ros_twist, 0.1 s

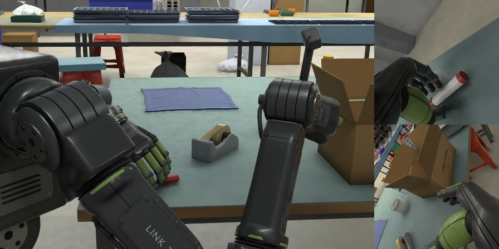R 465 -332 980, 57 79 -23, 73 -62 -28, 96, tips 15 -12 123, 21 106 124, 4 106 125, -13 107 122, -28 104 102. L 401 -20 767, 36 -24 -90, 27 95 -14, 30, tips 13 -25 123, 21 -69 125, 4 -70 125, -13 -70 122, -28 -72 109. Camera -339 -743 1220, 73 61 -30, 64 -77 1

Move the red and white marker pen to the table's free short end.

right_twist: {linear: {x: -0.004, y: 0.001, z: 0.002}, angular: {x: 0.00, y: 0.00, z: 0.00}}
right_gripper: {position: 0.096}
right_thumb: {thumb_x: 0.000, thumb_y: 0.000, thumb_z: 0.000}
right_index: {index_x: 0.000, index_y: 0.000, index_z: 0.000}
right_middle: {middle_x: 0.000, middle_y: 0.000, middle_z: 0.000}
right_ring: {ring_x: 0.000, ring_y: 0.000, ring_z: 0.000}
right_little: {little_x: 0.000, little_y: 0.000, little_z: 0.000}
left_twist: {linear: {x: 0.000, y: 0.000, z: 0.000}, angular: {x: 0.00, y: 0.00, z: 0.00}}
left_gripper: {position: 0.037}
left_thumb: {thumb_x: 0.013, thumb_y: -0.002, thumb_z: 0.001}
left_index: {index_x: 0.000, index_y: 0.000, index_z: 0.000}
left_middle: {middle_x: 0.000, middle_y: 0.000, middle_z: 0.000}
left_ring: {ring_x: 0.000, ring_y: 0.000, ring_z: 0.000}
left_little: {little_x: 0.000, little_y: 0.000, little_z: 0.000}
